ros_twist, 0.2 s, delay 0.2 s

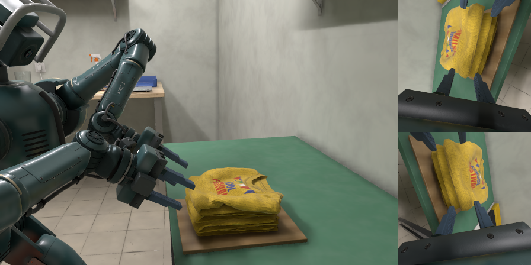R 459 -130 906, 78 30 -54, 54 10 83, 41. L 436 -4 904, 83 2 -55, -55 -9 -83, 42. Base. Camera 526 -744 1200, -5 97 -26, 100 4 -2

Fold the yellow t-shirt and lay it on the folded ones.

right_twist: {linear: {x: -0.009, y: -0.028, z: 0.054}, angular: {x: -0.03, y: 0.35, z: 0.00}}
right_gripper: {position: 0.055}
left_twist: {linear: {x: -0.016, y: 0.022, z: 0.054}, angular: {x: -0.08, y: 0.33, z: 0.00}}
left_gripper: {position: 0.056}
cmd_vel: {linear: {x: 0.000, y: 0.000}, angular: {z: 0.00}}
